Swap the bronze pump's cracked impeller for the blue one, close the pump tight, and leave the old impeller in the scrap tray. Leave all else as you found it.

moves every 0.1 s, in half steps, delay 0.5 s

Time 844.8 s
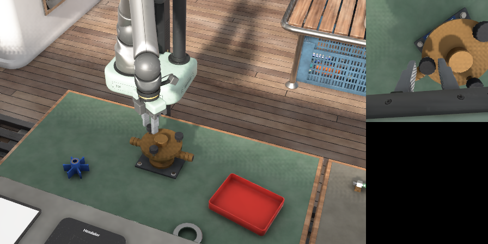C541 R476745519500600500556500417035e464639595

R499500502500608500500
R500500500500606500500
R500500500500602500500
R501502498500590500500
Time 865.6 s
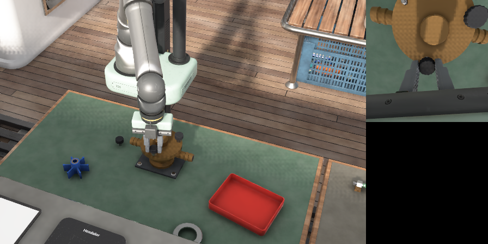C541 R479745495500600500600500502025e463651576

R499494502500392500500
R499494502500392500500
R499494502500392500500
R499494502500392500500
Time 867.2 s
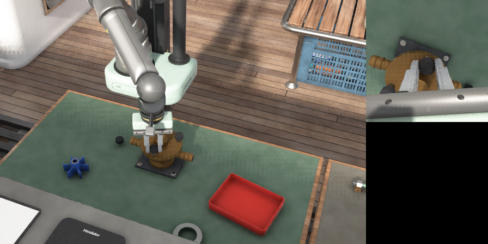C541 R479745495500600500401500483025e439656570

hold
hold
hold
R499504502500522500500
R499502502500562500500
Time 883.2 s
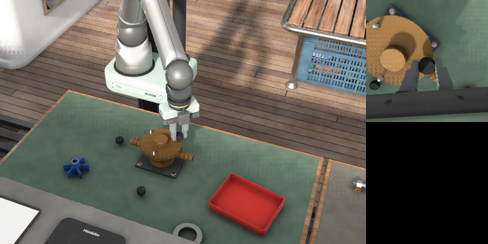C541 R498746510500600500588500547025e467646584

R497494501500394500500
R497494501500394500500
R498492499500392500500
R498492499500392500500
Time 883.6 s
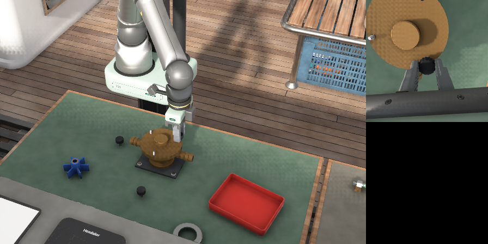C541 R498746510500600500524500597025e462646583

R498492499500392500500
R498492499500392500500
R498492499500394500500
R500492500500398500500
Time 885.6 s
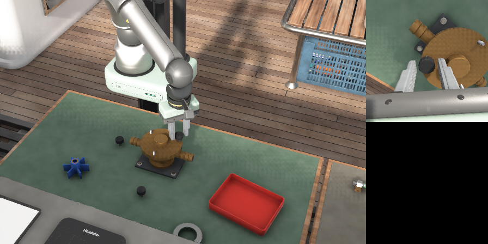C541 R498744510500600500406500465035e446651576

R500500500500608500500
R500500500500608500500
R500500500502608501500
R500502500502608501500
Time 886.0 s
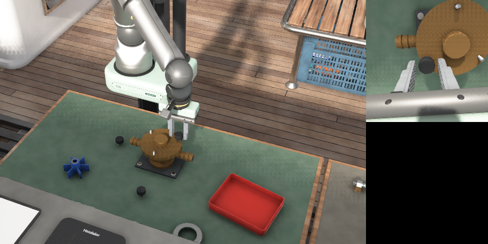C541 R498745510500600500409500542035e452649578

R500502500500608500500
R500500500500608500500
R500500500500608500500e529496513
R500500500499608502500
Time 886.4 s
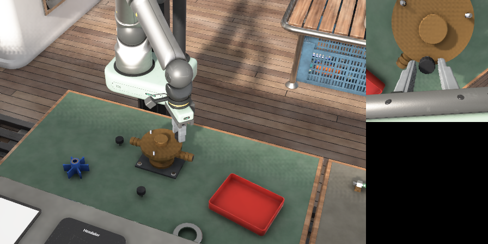C541 R498745510500600500470500595035e457647581

R500500500499606502500
R498500499500606500500
R500500500501608498500
R500500500500608500500
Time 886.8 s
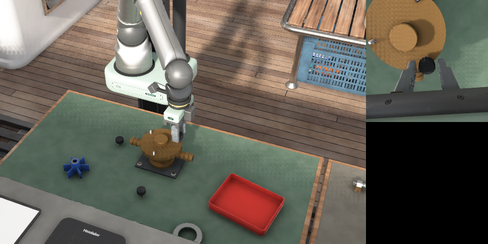C541 R498745510500600500550500586035e462646583

R500502500500608500500
R502502501500608500500
R499500502500608500500
R500500500500608500500
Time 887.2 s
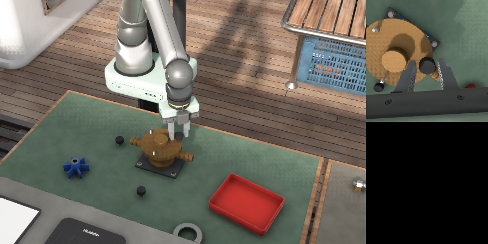C541 R498745510500600500598500521035e468646585

R500500500500608500500
R500500500500608500500
R500500500500608500500
R500502500500606500500
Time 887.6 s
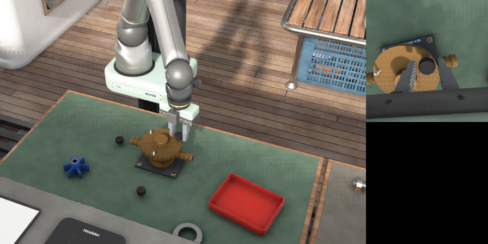C541 R498745510500600500581500442035e473646587

R500500500500608500500
R500500500500608500500
R500502500500608500500e534508509
R500502500500604500500
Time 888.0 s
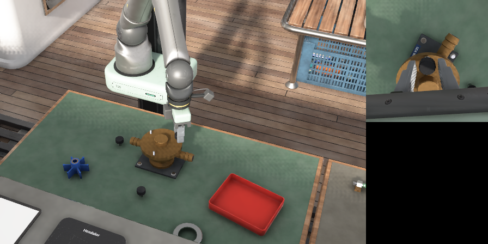C541 R498745510500600500512500401035e478646589

R500500500500600500500
R498500499500574500500e528510508
R500500500499534502500
hold
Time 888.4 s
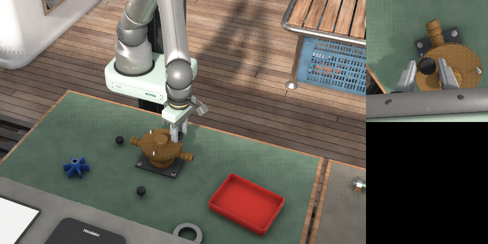C541 R498745510500600500435500424035e484647590

hold
R500500500500498500465
hold
hold
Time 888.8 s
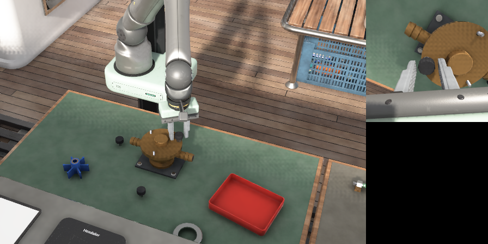C541 R498745510500600500403500478035e491649592

hold
hold
hold
R500500500500460500500
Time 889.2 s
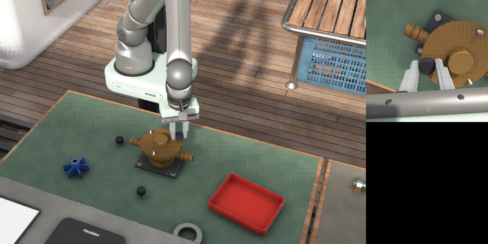C541 R498745510500600500402500479025e491650593

R500500500500418500500
R500500500502400501500
R500498500502394501500
R500498500500392500500
R500498500501392498500
R500498500501392498500
R500498500500392500500
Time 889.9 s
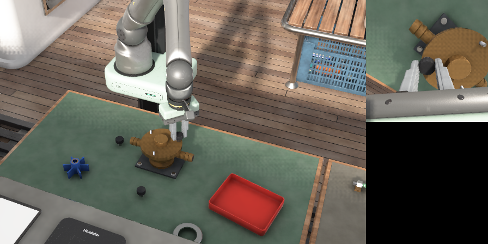C541 R498745510500600500413500450025e489649592

R500498500500392500500
R500498500500392500500
R500498500502392501500
R500496500502392501500
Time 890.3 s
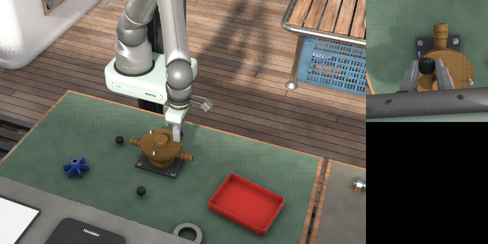C541 R498745510500600500478500402025e482647590

R500496500502394501500
R500496500502392501500
R500496500502392501500
R499496502502392501500
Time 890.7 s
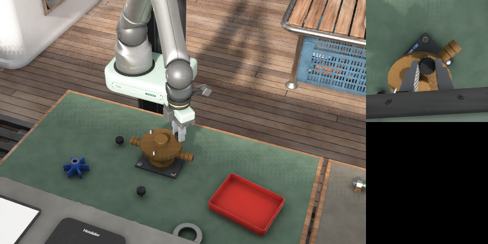C541 R498745510500600499557500418025e477646588

R499496502500392500500
R499496502500392500500
R499496502500392500500e484500495
R499494502500392500500
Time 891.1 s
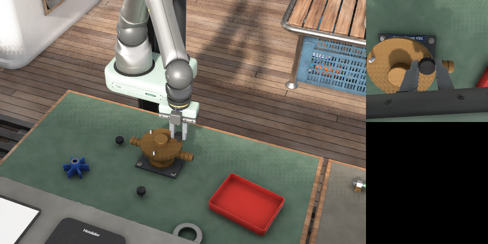C541 R498745510500600500599500487025e471646586

R499494502500392500500
R500494500500392500500
R500494500500392500500
R500494500500392500500
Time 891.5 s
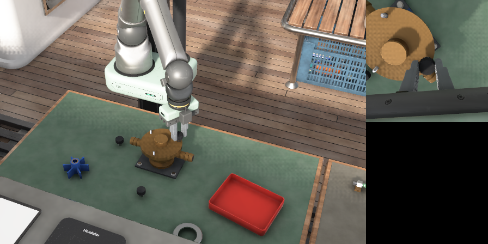C541 R498745510500600500576500565025e466646584

R500494500500392500500
R500494500500394500500
R500494500500392500500
R500492500500392500500
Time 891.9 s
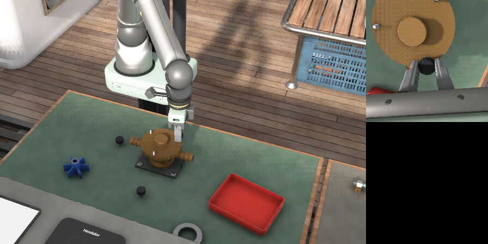C541 R498745510500600500504500600025e462646582

R500492500500392500500
R500492500500392500500
R500492500500396500500
R500492500500408500500
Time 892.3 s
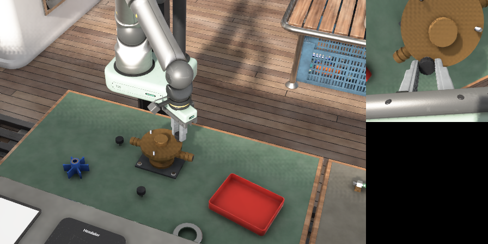C541 R498745510500600500429500570025e456647580

R500492500500446500500
R500492500500482500500
hold
hold
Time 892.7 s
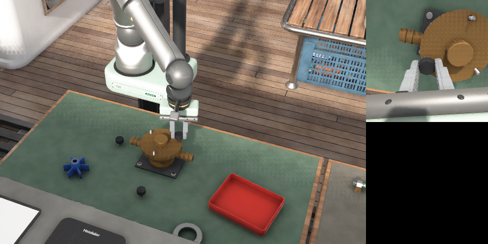C541 R498745510500600500400500495025e450649577

R500492500500500500510
hold
hold
hold
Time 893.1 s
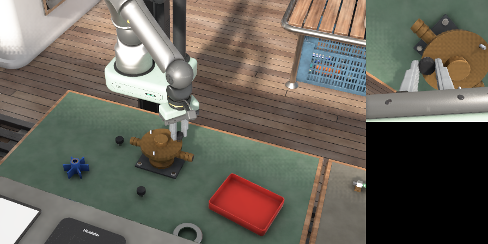C541 R498745510500600500412500453025e447651576

R499502502500508500500e507498504
R500502500500542500500e516492508
R502500501500578500500
R500500500500598500500
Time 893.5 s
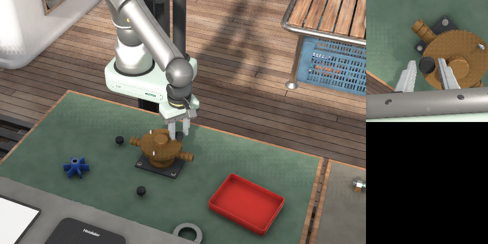C541 R498744510500600500412500452035e447650576

R499502502500606500500
R500500500500606500500
R500500500500608500500
R500500500500608500500
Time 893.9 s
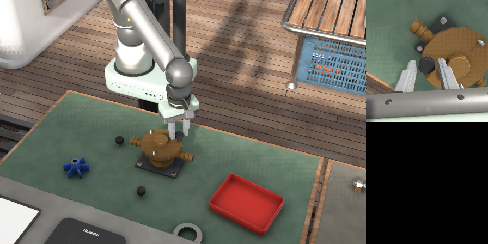C541 R498744510500600500404500473035e450649577

R500500500500608500500
R500500500500608500500
R500502500500608500500
R500500500500608500500
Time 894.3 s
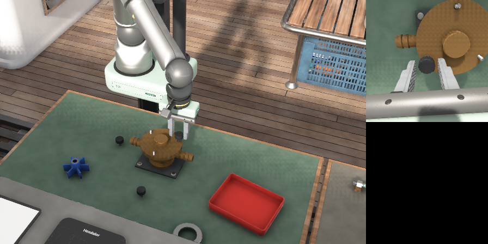C541 R498744510500600500409500542035e454648579

R500500500500608500500
R500500500500608500500
R500500500502608501500
R500500500502606501500
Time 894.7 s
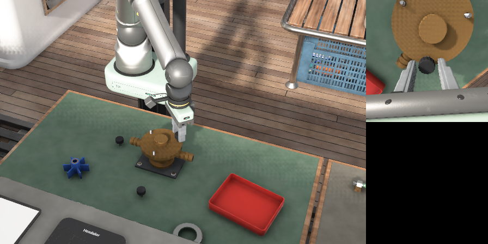C541 R498744510500600500470500595035e459646582

R500502500500606500500
R500500500500608500500
R500500500500608500500
R500502500500608500500e529502510
